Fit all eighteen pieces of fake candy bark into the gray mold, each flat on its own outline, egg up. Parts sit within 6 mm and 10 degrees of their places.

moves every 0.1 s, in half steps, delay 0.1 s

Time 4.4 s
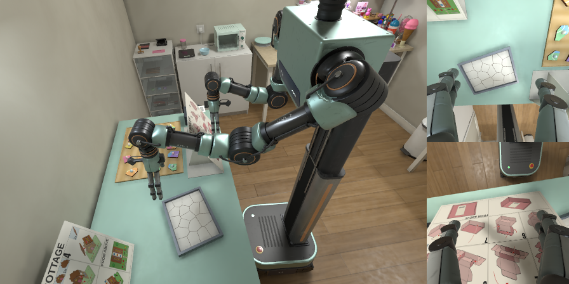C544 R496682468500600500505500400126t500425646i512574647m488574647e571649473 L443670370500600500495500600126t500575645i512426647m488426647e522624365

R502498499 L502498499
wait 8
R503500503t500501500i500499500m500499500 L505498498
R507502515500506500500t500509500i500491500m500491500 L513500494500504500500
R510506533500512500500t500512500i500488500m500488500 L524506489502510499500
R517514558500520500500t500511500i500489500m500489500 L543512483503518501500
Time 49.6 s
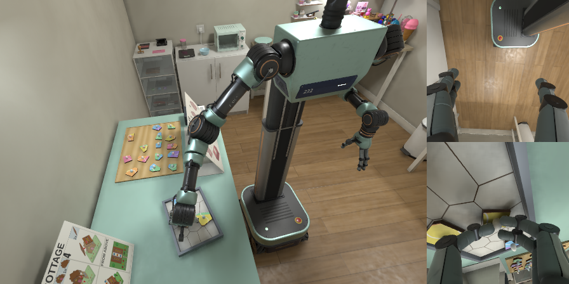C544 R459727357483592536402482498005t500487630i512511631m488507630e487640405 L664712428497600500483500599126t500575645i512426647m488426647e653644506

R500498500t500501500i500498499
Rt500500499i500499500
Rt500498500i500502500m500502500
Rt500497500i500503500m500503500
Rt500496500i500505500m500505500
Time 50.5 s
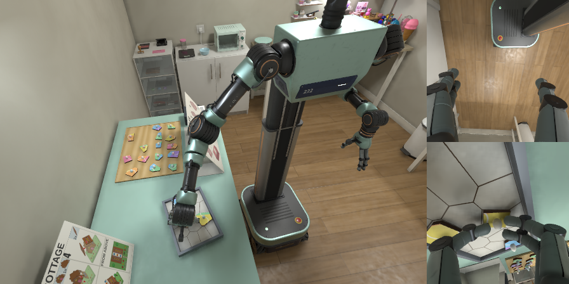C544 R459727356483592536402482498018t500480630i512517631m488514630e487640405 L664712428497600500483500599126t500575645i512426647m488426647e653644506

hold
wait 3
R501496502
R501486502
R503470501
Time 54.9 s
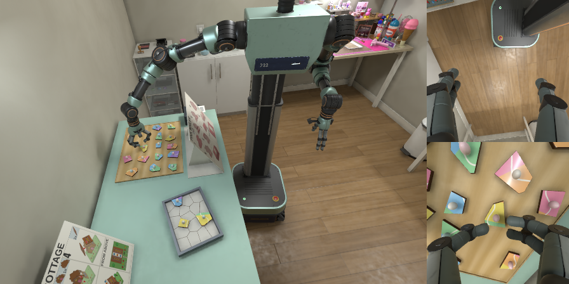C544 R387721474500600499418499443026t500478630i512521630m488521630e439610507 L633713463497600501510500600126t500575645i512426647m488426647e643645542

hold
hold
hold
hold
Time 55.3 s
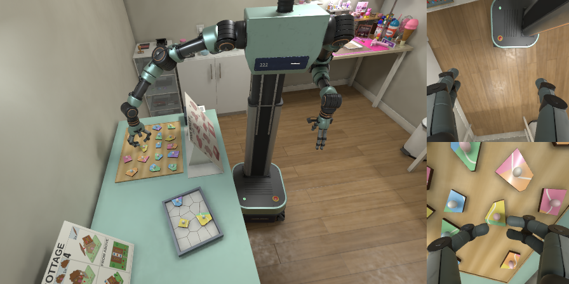C544 R387721475500600499418499443026t500478630i512521630m488521630e439611507 L633712464497600500510500600126t500575645i512426647m488426647e643644542

R502500499t500503499
R500512504t500507499i500495500m500495500
R498528510t500506500
R499536507503500501500
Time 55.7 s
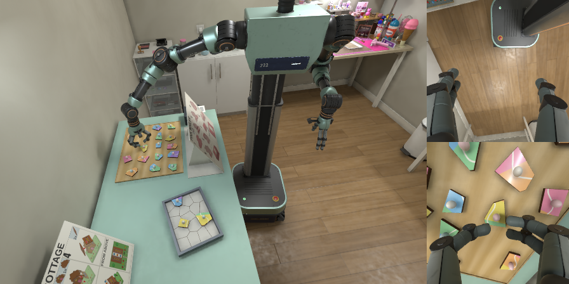C544 R387722475500600499418499443023t500480629i512521630m488520630e440612507 L633713464497600501510500600126t500575645i512426647m488426647e643644542

R502536504t500502500i500495500m500495500
R503524501t500502500i500495500m500495500
R503514501500500500500t500502500i500495500
Rt500503500i500495500m500495500
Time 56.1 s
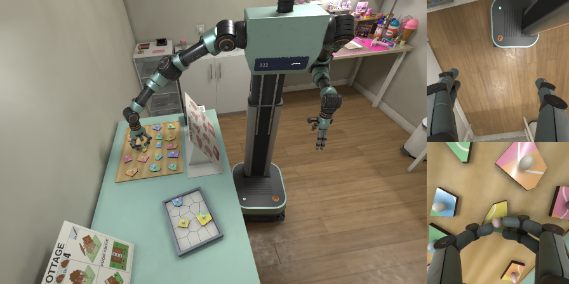C544 R386729476500600500418500443011t500485629i512514630m488513630e444622505 L633712464497600500510500600126t500575645i512426647m488426647e643644542

Rt500504500i500495500m500495500
Rt500501500i500500501m500495500
Rt500499499m500495500
Rt500501499i500498499m500501500
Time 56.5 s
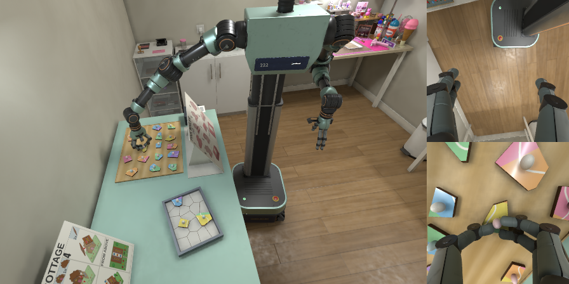C544 R387730476500600500418500443006t500487630i512512631m488508630e444623504 L633712464497600501510500600126t500575645i512426647m488426647e643644542

Rt500503498i500497498m500500499
R502496499t500504498i500496498m500500499
R500486500
R501474497
R507460486500504500500
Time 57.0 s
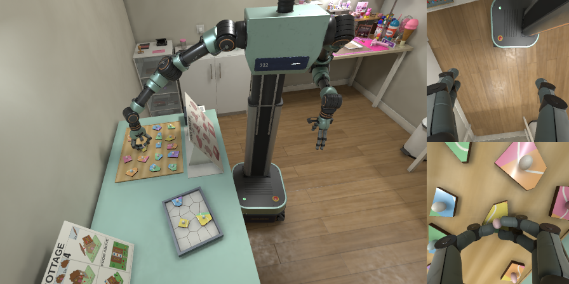C544 R386728476500600500418500443005t500487629i512512631m488507630e444623504 L633712464497600501510500600126t500575645i512426647m488426647e643644542

R517454469500510500500
R529458441500516500500
R539472415500522500500
R547482394500528500500
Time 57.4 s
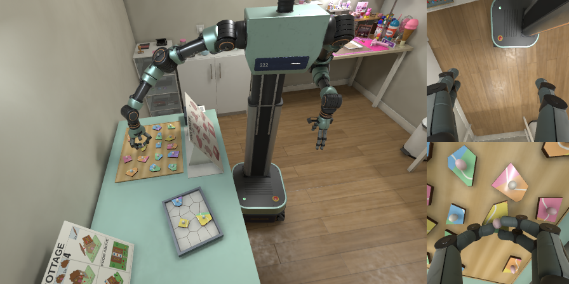C544 R390721468500600500414500450005t500487629i512512631m488507630e439613506 L633712464497600500510500600126t500575645i512426647m488426647e643644542

R551486379500532500500
R554490375500534500500
R554492375498534501500
R549496388498530501500
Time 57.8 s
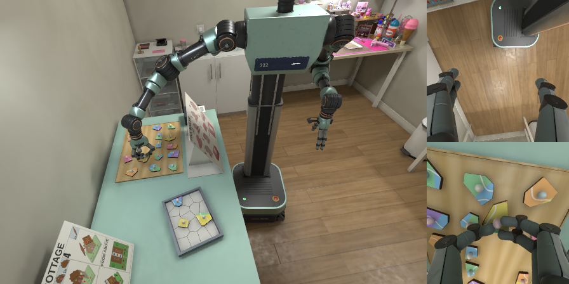C544 R400718443500600501405500470005t500487629i512512631m488507630e442620500 L633712464497600501510500600126t500575645i512426647m488426647e643644542

R543498404498526501500
R531500432500518500500
R522500455500512500500
R511498480
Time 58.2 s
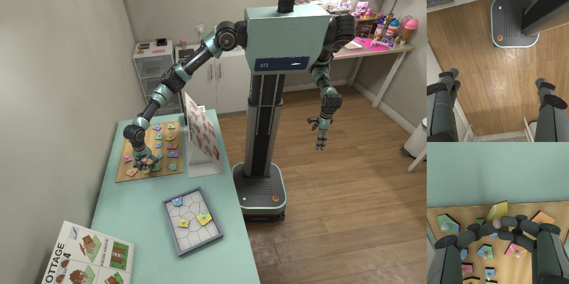C544 R407718425500600500401500486005t500487629i512512631m488507630e448631488 L633713464497600501510500600126t500575645i512426647m488426647e643644542

hold
R501496502
hold
R503498501 B501500501
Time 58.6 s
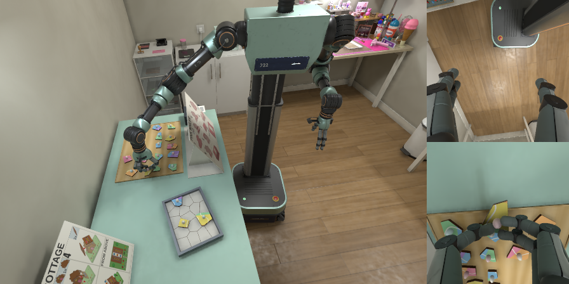C544 R408718424500600500401500488005t500487629i512512631m488507630e449632486 L633712464497600501510500600126t500575645i512426647m488426647e643644542

B508503510
B520509527
B533516546
B542521557
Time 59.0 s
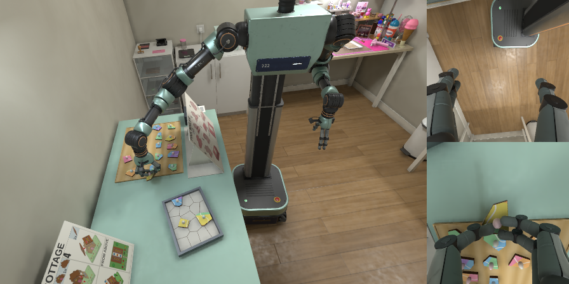C544 R412718416500600499401500484005t500487629i512512631m488507630e452632479 L635712464497600500506500600126t500575645i512426647m488426647e643644541

B545523561
R505498496501502502500 B543521558
B534516547
B520509529
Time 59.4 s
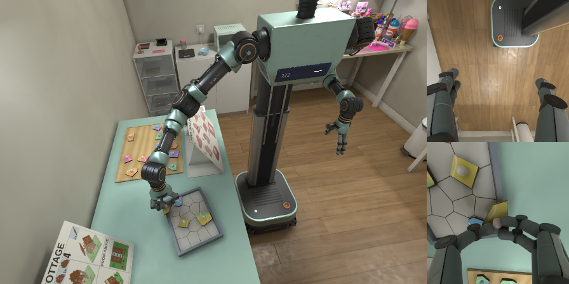C544 R443719367499600500406499467005t500487629i512512631m488507630e467632442 L653713454496600500488499599126t500575645i512426647m488426647e646644535

R493496514
hold
hold
hold
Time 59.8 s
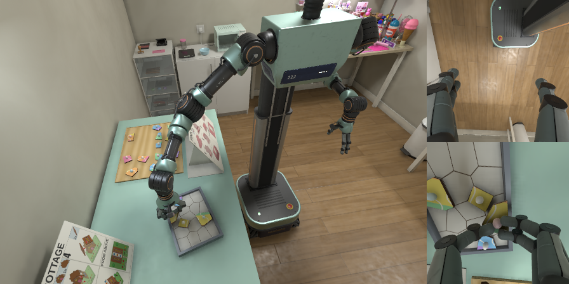C544 R447718361499600500407499464005t500487629i512512631m488507630e472632432 L655712456497600500485500599126t500575645i512426647m488426647e646644534

hold
hold
hold
hold
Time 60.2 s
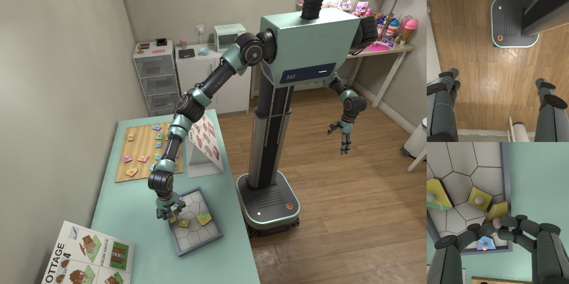C544 R448718360499600500407499464005t500487629i512512631m488507630e472632431 L656713454497600500485500599126t500575645i512426647m488426647e646644533

hold
hold
R504508500
R507520497500498500500
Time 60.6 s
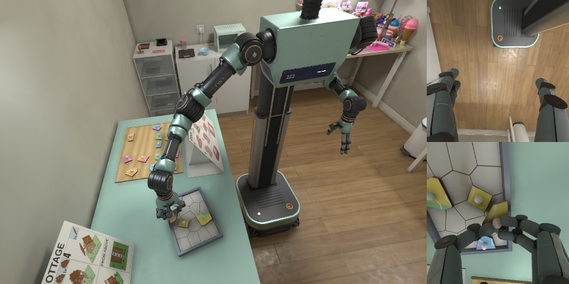C544 R447718361500600500407499464005t500487629i512512631m488507630e472632431 L655712455497600500485500599126t500575645i512426647m488426647e646644533

R507528497
R505528498
R503522501
R501512502
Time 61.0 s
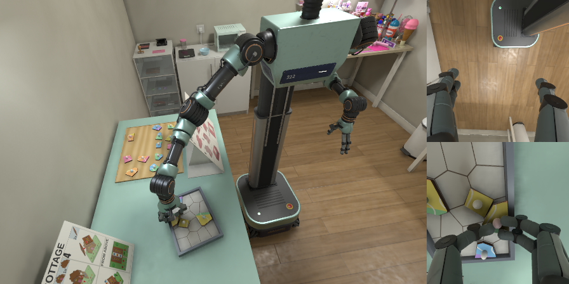C544 R448724360500600500407500464005t500487629i512512631m488507630e476635428 L656713455497600500485500599126t500575645i512426647m488426647e646644533

R501504502
hold
hold
hold
R503498501
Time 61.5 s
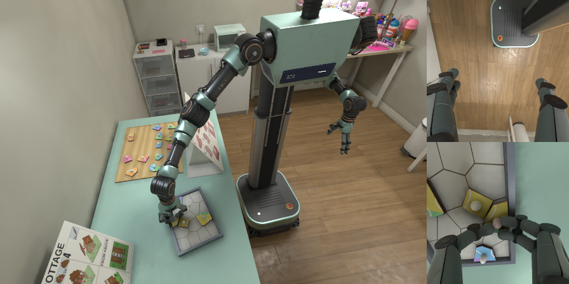C544 R448726360500600500407500464005t500487629i512512631m488507630e477636427 L655712455497600500485500599126t500575645i512426647m488426647e646644533

R502500499
R502506499
R503508501
R503508501
R501506502
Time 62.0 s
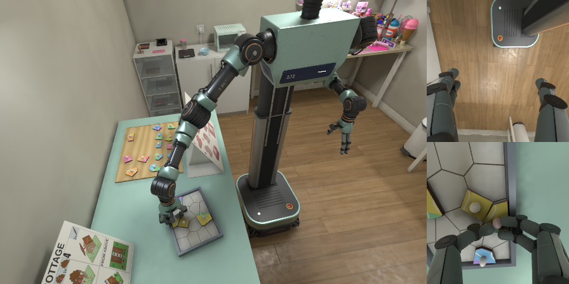C544 R448727360500600500407500464005t500487629i512512631m488507630e479637426 L655712455497600500485500599126t500575645i512426647m488426647e646644533

hold
hold
hold
hold
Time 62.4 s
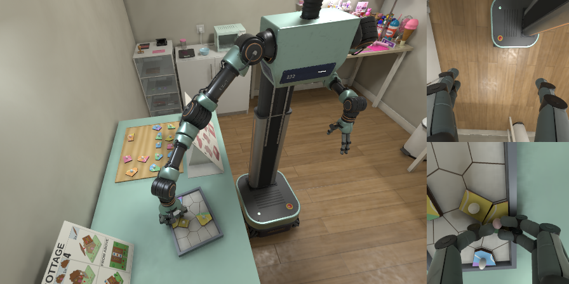C544 R448728360500600500407500464005t500487629i512512631m488507630e479637426 L656713455497600500485500599126t500575645i512426647m488426647e646644533

Ri500497499
Rt500501500i500499500
Rt500499500i500501500m500501500
Rt500497500i500502500m500503500
Rt500496500i500504500m500504500
Rt500495500i500505500m500505500
Rt500493500i500508499m500511500
Rm500510501
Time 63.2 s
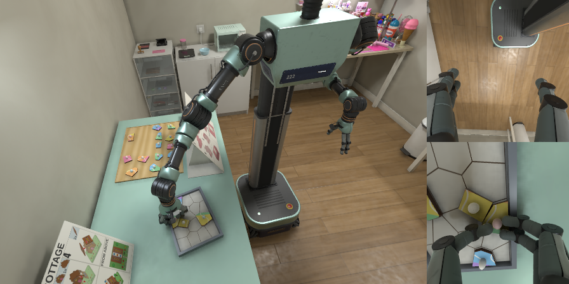C544 R448729360500600500407500464012t500483629i512515631m488510630e479637426 L655712455497600500485500599126t500575645i512426647m488426647e646644533

Ri500506500m500508501
hold
Ri500501500
Rm500501500
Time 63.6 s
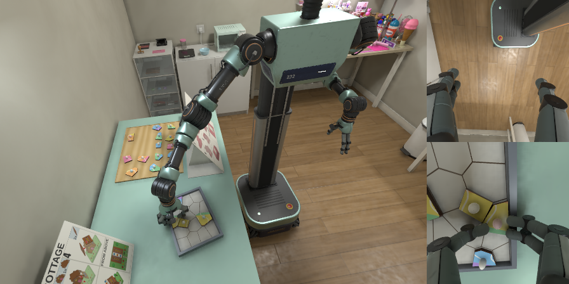C544 R448728360500600500407500464025t500478629i512521630m488519630e479637426 L656712455497600500485500599126t500575645i512426647m488426647e646644533

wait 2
R503492501
R503478501
R499464503500498500500
R487458510502490504500
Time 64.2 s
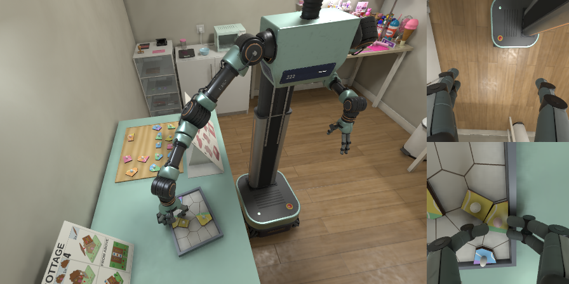C544 R449726360500600500407500463026t500478629i512521630m488520630e478637427 L655713455497600500485500599126t500575645i512426647m488426647e646644533

R472464521505480506500
R449476538508466512500
R429488551509454516500
R407494568512442521500
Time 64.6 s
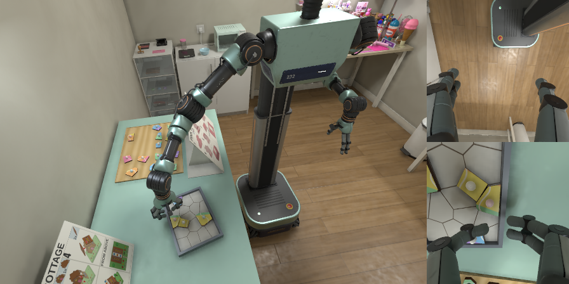C544 R441720365493600503415496448026t500478629i512521630m488520630e473633431 L656713455497600500485500599126t500575645i512426647m488426647e646644533

R396496575511434524500
R391496579506430528500
R395496578501430528500
R405496571501436526500
